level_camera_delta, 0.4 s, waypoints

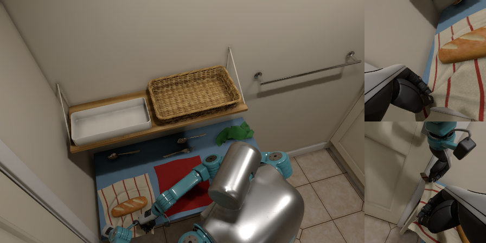R -204 1348 399, 5 97 -23, -100 4 -3, 0, tips 15 46 122, 21 54 125, 3 51 124. L -364 1350 364, 3 100 -6, 88 -5 -47, 0, tips 17 -44 123, 21 -57 125, 4 -54 124. Base. Camera 1386, -3 79 61, 100 3 0

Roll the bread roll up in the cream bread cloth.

R501487499496500498501t505530483i498478489m501492495 L500488498497500499500t503469482i499525488m501511495 B500500500
